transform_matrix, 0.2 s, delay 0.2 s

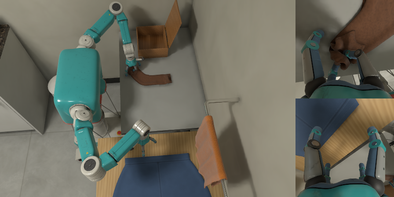R 378 -397 144, 0 0 -100, 0 100 0, 126, tips 0 -73 123, 72 0 123, 0 72 123, -72 0 123. L 348 223 14, 8 -9 -99, 64 -76 13, 1, tips 0 4 120, 68 0 123, 0 -11 124, -68 0 123. Camera 379 -842 1429, 4 50 -87, 100 -8 -1
right matrix: -1.000 0.000 0.000 0.378 0.000 1.000 0.003 -0.397 0.000 0.003 -1.000 0.144; gripper: 0.126; thumb: 0.000 -0.073 0.123; index: 0.072 0.000 0.123; middle: 0.000 0.072 0.123; ring: -0.072 0.000 0.123
left matrix: 0.762 0.642 0.082 0.348 0.647 -0.756 -0.095 0.223 0.001 0.125 -0.992 0.014; gripper: 0.001; thumb: 0.000 0.004 0.120; index: 0.068 0.000 0.123; middle: 0.000 -0.011 0.124; ring: -0.068 0.000 0.123

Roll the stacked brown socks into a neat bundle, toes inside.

right matrix: -1.000 0.000 -0.001 0.378 0.000 1.000 0.003 -0.396 0.001 0.003 -1.000 0.144
left matrix: 0.762 0.647 -0.011 0.352 0.648 -0.762 0.013 0.218 0.000 -0.017 -1.000 0.036; gripper: 0.000; thumb: 0.000 -0.007 0.113; middle: 0.000 -0.002 0.121
